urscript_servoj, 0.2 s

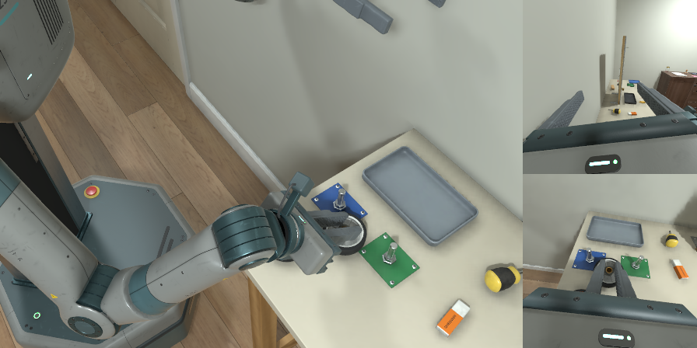R joints 24 11 -3 115 43 -93 157, 663 -143 843, 54 55 -64, 71 -70 0, 23. L joints 48 28 -29 122 38 -57 -149, 707 64 1129, 78 -63 -9, -61 -78 18, 128. Torso joints 639. Camera 614 -619 1619, -12 58 -81, 98 18 -1
servoj([0.4221, 0.1925, -0.0463, 2.0018, 0.7454, -1.6160, 2.7437]) # right
rq_move(209) # right
servoj([0.8317, 0.4873, -0.5058, 2.1361, 0.6682, -0.9969, -2.6081]) # left
rq_move(0) # left
set_torso([0.639])

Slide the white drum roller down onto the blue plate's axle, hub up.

servoj([0.4666, 0.1927, -0.0443, 2.0253, 0.7553, -1.6747, 2.7851]) # right
rq_move(255) # right
servoj([0.8321, 0.4874, -0.5056, 2.1373, 0.6680, -0.9977, -2.6075]) # left
